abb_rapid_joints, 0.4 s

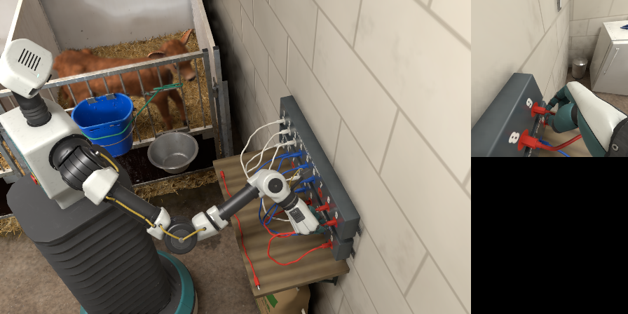R joints 25 43 79 0 -82 123, 498 -652 211, 66 -19 -73, -44 -88 -16, 0, tips 11 39 122, 16 57 125, 6 45 63, -11 43 56, -22 42 51. Torso joints 427. Base. Camera -142 -1088 1350, 40 54 -74, 76 -64 -5
MoveAbsJ [25.2,43.4,79.1,-0.1,-82.2,122.8], vmax, fine, tool0;
g_MoveTo 0.0;
Set_thumb [11.5,39.5,122.4];
Set_index [16.0,57.4,124.5];
Set_middle [6.2,45.2,63.0];
Set_ring [-10.5,43.1,55.9];
Set_little [-22.3,41.6,50.7];
Set_torso [426.8];
Set_base [0.0,0.0,0.0];

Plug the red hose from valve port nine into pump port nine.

MoveAbsJ [19.6,49.5,87.4,6.3,-85.1,126.6], vmax, fine, tool0;
g_MoveTo 13.0;
Set_thumb [15.8,26.5,125.0];
Set_index [14.8,66.9,125.5];
Set_middle [6.2,43.7,73.0];
Set_ring [-10.2,40.1,65.9];
Set_little [-21.3,39.6,58.7];
Set_base [0.6,-0.1,0.1];
